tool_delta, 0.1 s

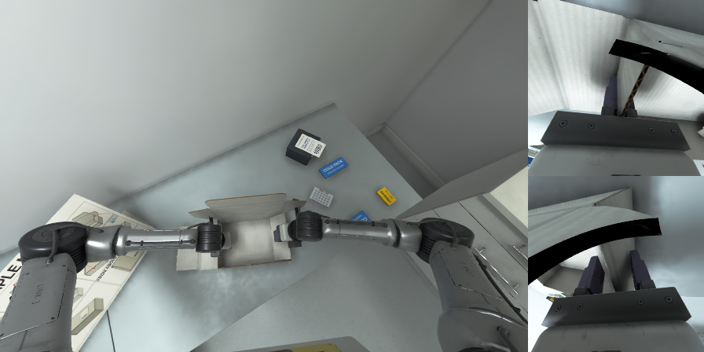R 71 737 88, -35 94 -3, 93 35 9, 43. L -161 767 64, 0 100 1, 100 0 10, 3. Base. Head -6 66. Camera 789, 0 91 41, 100 0 0

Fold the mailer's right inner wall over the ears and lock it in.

R499501507489499500492 L499500505500499500497 B500500500 E501500
